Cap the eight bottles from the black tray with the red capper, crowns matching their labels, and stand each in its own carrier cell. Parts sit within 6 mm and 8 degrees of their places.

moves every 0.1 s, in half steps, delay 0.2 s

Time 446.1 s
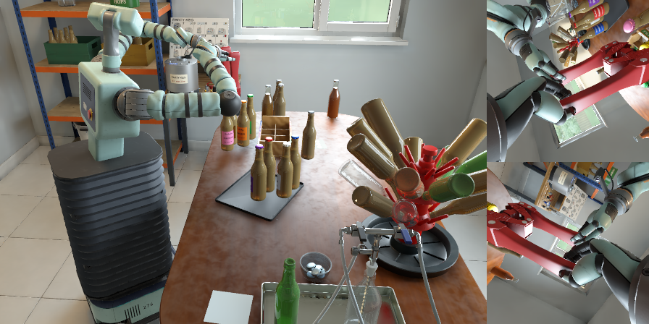C529 R490615688585535539462492592010t512533602i521555606m506556606e488628588 L479615713587534534460510591010t511465601i521443606m507442606e365595749

R495474496e495476496 L494474495e501488498
R494456495e489460494 L494456495e499474494
R494448495e488452493 L494448495503500500500e501462493
R495452496e488452493 L497452498e502460491
R500464500e489462494 L501464498500500500500e505466494
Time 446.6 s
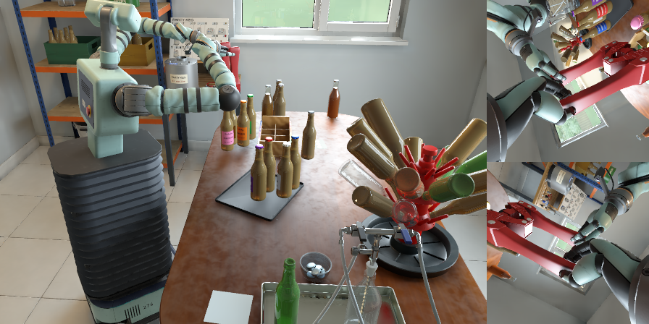C529 R490609688585535539461492592010t511533602i521556606m505556606e487623587 L478609713588534534460509591010t511465601i521443606m507442606e364592748

R504478501e489474494 L503478500e507480498
L503494500499500502500e507496501
R500500500
R498500499t504525486i498486495 Lt503477487m498513495
hold
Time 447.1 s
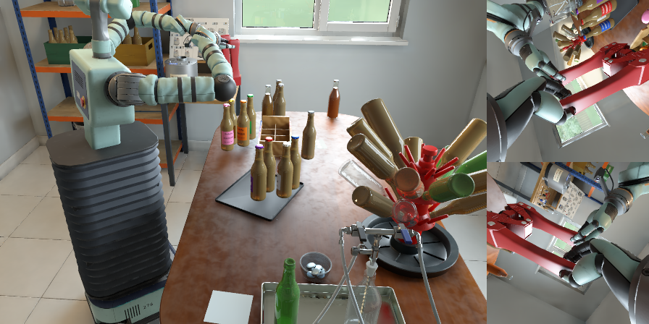C529 R490603688585535539462492592010t511533602i521555606m505557606e484613586 L479603713587535534461509591010t512465601i521443606m507442606e364584747

hold
B500499499
R497494498500500500500 B500494493
R498496496 B499485483
B499475473
